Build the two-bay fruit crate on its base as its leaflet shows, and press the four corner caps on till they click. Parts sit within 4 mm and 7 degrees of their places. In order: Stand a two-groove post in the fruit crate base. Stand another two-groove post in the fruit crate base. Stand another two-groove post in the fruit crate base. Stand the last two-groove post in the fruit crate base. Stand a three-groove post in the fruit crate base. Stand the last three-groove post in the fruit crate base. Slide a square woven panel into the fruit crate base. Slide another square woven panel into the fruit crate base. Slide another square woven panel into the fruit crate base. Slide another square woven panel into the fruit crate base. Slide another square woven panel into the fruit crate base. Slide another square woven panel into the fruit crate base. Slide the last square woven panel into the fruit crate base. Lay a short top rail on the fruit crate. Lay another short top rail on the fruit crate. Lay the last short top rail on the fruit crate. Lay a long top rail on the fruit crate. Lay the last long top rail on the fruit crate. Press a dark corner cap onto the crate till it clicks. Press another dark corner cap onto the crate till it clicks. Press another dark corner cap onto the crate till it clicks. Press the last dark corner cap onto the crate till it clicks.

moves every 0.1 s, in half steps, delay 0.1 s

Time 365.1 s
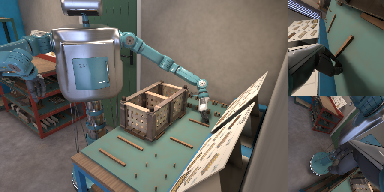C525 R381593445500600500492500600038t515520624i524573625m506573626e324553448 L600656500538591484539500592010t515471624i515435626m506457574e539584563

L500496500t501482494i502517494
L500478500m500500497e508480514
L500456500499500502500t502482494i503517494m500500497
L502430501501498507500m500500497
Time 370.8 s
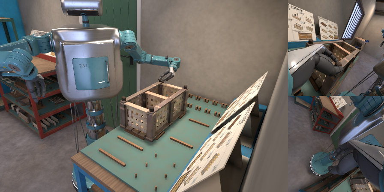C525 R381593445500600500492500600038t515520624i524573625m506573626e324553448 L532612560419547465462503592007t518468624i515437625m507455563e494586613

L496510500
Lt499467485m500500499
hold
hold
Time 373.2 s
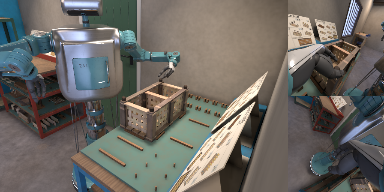C525 R381593445500600500492500600038t515520624i524573625m506573626e324553448 L532606560427561470466505594024t516480624i515425625m507456574e493583615

L496490498509510466500
L496492498507510465500
L496492498507510465500e485488510
L495492497510510465500e485490508
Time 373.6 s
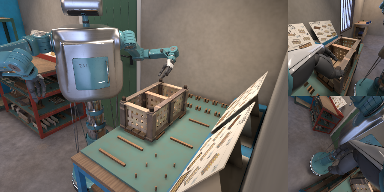C525 R381593445500600500492500600038t515520624i524573625m506573626e324553448 L532605560440577479474506596024t516480624i515425625m507456574e491581617

L495492497510510465500e483508498
L495492497507510465500e483524489
L495494497507510465500e484520491
L495494497509510466500
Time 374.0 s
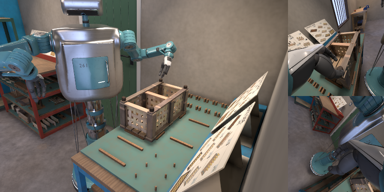C525 R381593445500600500492500600038t515520624i524573625m506573626e324553448 L532604560464592488483506598024t516480624i515425625m507456574e487582617

L494494499509510466500
L494494499509510466500
L494492499509510466500
L496492498508510468500
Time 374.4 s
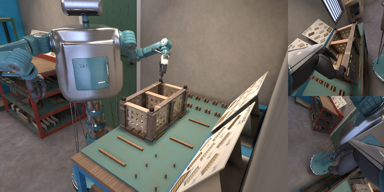C525 R381593445500600500492500600038t515520624i524573625m506573626e324553448 L532603560487599497492502600024t516480624i515425625m507456574e483584617

L498496499504506480500
L498500499502502492500
L500500500
hold
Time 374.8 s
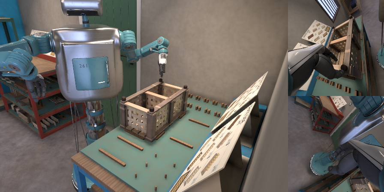C525 R381593445500600500492500600038t515520624i524573625m506573626e324553448 L532602560500600500495500600024t516480624i515425625m507456574e479584617

hold
Lt499502501i500499501m500500501
Lt499508502i501491502m499499512
Lt499518501i504480501m498486534
Lt500525499i507475499m497458546
Lt500523497i506482498m501442535
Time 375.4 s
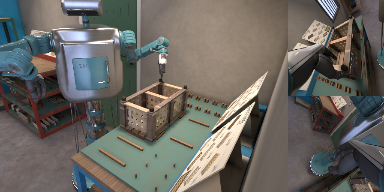C525 R381593445500600500492500600038t515520624i524573625m506573626e324553448 L532602560500600500495500600039t515489626i516415627m505455590e480584617

Li505489497m502458515
Lm502477501
Lm501490500
hold
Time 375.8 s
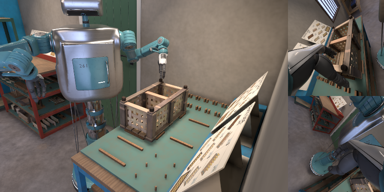C525 R381593445500600500492500600038t515520624i524573625m506573626e324553448 L532602560500600500495500600096t515511623i523398625m506400625e480584617

hold
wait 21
L500502500t500492502i500501500m500503500
L498506499t500486502i500506500m500509500
L498508499t500484501i501508499m500512500
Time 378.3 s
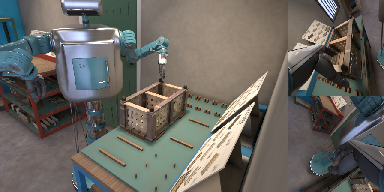C525 R381593445500600500492500600038t515520624i524573625m506573626e324553448 L532602560500600500495500600096t515511623i523399626m506394625e480584617

L498506499t500489500m500512500
L500506500t500491500i500507499m500512500
L500506500t500489500i500511500m500512500
L500508500t500488500i500513500m500512500
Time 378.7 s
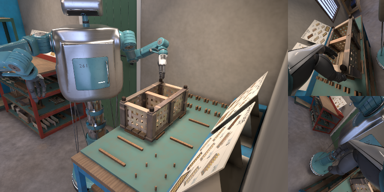C525 R381593445500600500492500600038t515520624i524573625m506573626e324553448 L531604559499600500495500600069t515493625i524409625m506409625e479585616

L500508500t500490500i500512500m500512500
L500506500t500491500i500512500m500512500
L500506500t501498499i500502500m500502499
L500506500t501485497i499508499m500507498
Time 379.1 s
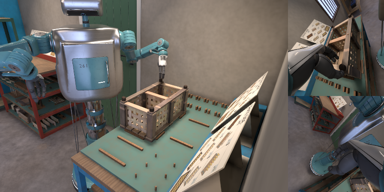C525 R381593445500600500492500600038t515520624i524573625m506573626e324553448 L531605559500600500495500600041t515481625i524425625m506425626e478585616

L500506500t500498500i500503500m500503500
L500506500t501492498i500506499m500506499
L500506500t500504501i501500500m500500501
L500506500
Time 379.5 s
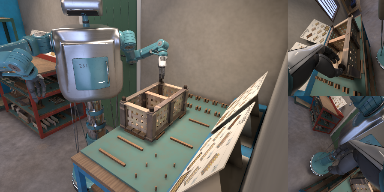C525 R381593445500600500492500600038t515520624i524573625m506573626e324553448 L531606560499600500495500600028t515473624i524431625m506430625e478586616

L500506500i500498501
L500508500
L500508500
L500510500t500501500
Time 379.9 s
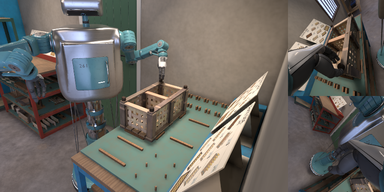C525 R381593445500600500492500600038t515520624i524573625m506573626e324553448 L531608560500600500495500600031t515476624i524430626m506430625e477587615

L500514500
L500514500
L500510500
L500506500
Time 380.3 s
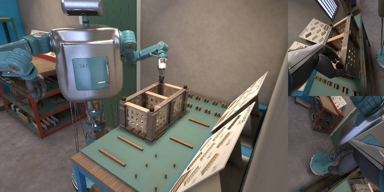C525 R381593445500600500492500600038t515520624i524573625m506573626e324553448 L531610559499600500495500600032t515476624i524430626m506430625e476588615

hold
hold
Lt500498500i500504500m500503500
Lt500495500i500506500m500505500
